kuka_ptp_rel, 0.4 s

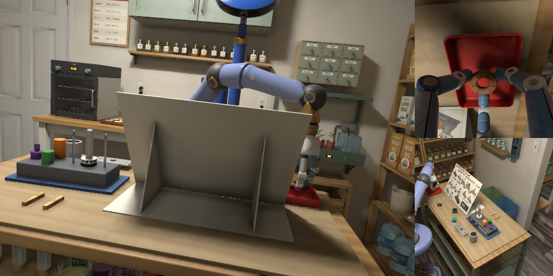R joints -46 49 41 63 -31 79 6, 285 530 54, 0 -1 -100, 22 98 -1, 37, tips 0 -27 146, 24 13 147, -22 13 146. Torso joints 499. Base. Camera 1144 658 313, -87 -45 -18, -47 88 11

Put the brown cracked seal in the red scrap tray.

PTP_REL {A1 0.00, A2 1.05, A3 -0.74, A4 2.04, A5 -0.47, A6 -2.93, A7 0.67}
GRIP(22.1)
SET_thumb({thumb_x 0.0, thumb_y -1.7, thumb_z 0.2})
SET_index({index_x 1.0, index_y 0.9, index_z 0.9})
SET_middle({middle_x -0.9, middle_y 0.1, middle_z 0.0})
